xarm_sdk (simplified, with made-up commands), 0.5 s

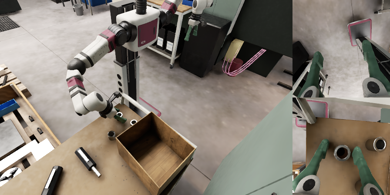R 329 -450 923, 11 49 -87, 98 -21 0, 62. L 271 287 1100, 0 0 -100, 0 -100 0, 100. Camera 756 -742 1608, -44 52 -73, 74 68 4
right.set_servo_cartesian([328.7, -450.4, 923.4, 179.7, -30.0, 78.1])
right.set_gripper_position(527)
left.set_servo_cartesian([270.8, 286.9, 1099.6, 180.0, 0.0, 0.0])
left.set_gripper_position(850)

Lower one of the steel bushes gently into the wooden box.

right.set_servo_cartesian([328.6, -450.4, 923.5, 179.8, -30.0, 78.0])
right.set_gripper_position(86)
left.set_servo_cartesian([270.9, 286.8, 1099.4, 180.0, 0.0, 0.0])
